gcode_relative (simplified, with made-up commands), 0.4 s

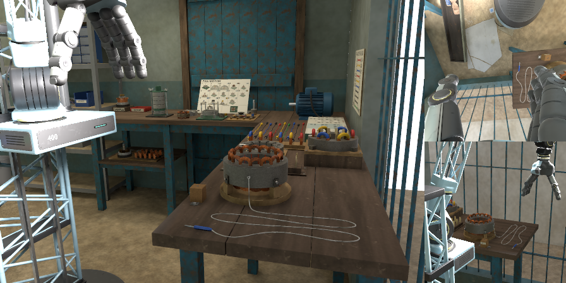R 570 -271 397, 1 1 -100, 0 100 1, 152, tips 0 -92 176, 30 90 178, 0 90 178, -30 90 178. Base. Camera 1048 -781 406, -42 88 -22, 90 43 -3

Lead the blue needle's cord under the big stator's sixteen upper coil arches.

G91 G1 X7.5 Y11.0 Z-1.2 A-0.4 B0.3 C0.0 S152.3
M100 (base) -27.2 0.0 0.0
